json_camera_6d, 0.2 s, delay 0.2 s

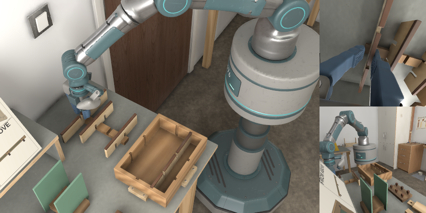R -271 27 1400, 0 63 77, 84 42 -34, 21. Base. Camera 1151, 0 -63 -78
{"arm": {"position": [-0.271, 0.027, 1.400], "rotation": [0.536, -0.653, 0.534, 0.844, 0.416, -0.338], "gripper": 0.021}, "base": [0.000, 0.000, 0.000]}

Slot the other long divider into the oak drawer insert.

{"arm": {"position": [-0.271, 0.027, 1.400], "rotation": [0.536, -0.653, 0.535, 0.844, 0.416, -0.338], "gripper": 0.000}, "base": [0.000, 0.000, 0.000]}
